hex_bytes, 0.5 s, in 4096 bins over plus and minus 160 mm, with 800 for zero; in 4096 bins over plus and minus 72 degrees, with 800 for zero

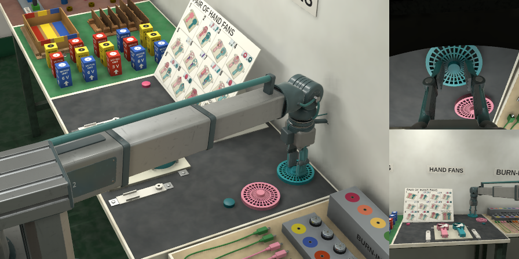R 256 1058 1333, 0 100 0, 41 0 -91, 33. Camera 1084, -1 58 82, 100 1 0

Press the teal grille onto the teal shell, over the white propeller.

80180080E800800800E5B
